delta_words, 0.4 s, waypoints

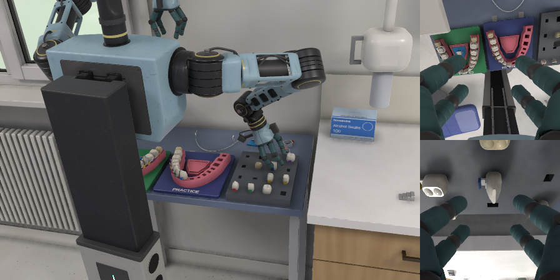R 163 835 1283, 42 90 -11, 27 0 96, 46, tips 18 -31 131, 19 31 131, -19 31 131, -19 -31 131. L -169 432 1471, 0 100 0, 92 0 -40, 50, tips 19 33 131, 19 -33 131, -19 -33 131, -19 33 131. Base. Camera 913, -4 50 86, 100 8 0

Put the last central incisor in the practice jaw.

R down 25 away 1 tipaway 0 close 12t500505500i500493500m500494500r500507500 L right 0 open 1t500500500i500499500m500499500r500500500 B500500500
